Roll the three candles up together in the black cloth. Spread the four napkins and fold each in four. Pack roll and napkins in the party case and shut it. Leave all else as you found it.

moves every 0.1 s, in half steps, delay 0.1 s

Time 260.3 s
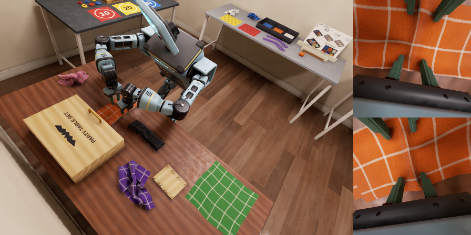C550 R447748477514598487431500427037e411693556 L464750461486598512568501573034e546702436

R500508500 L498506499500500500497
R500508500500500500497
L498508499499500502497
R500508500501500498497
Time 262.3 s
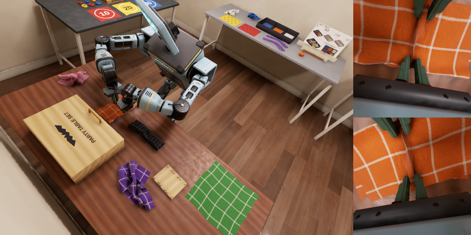C550 R447748477514598487431500427013e411693556 L464750461486598512569501573010e546702436

L500508500500500500497
R498508499501500498497
L500508500500500500497
hold
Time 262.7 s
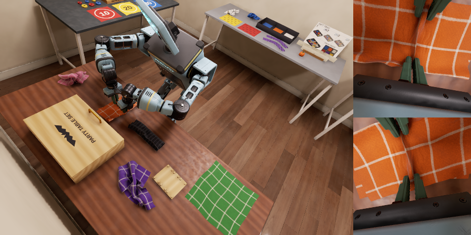C550 R447748476515598487431501427012e411693556 L464750461485598512569501573002e546702436

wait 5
L500506500
hold
R499506502 L500508500
hold
R500508500
hold
R500508500502500501500
hold
hold
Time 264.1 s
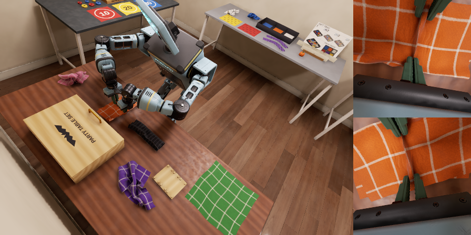C550 R447748477514598487431500427012e411693556 L463750461485598512569501573002e546702436

L500506500
hold
L500508500
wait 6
L500506500
hold
hold
R500508500500500500494
R500508500500500500494
R499508502501500498495
hold
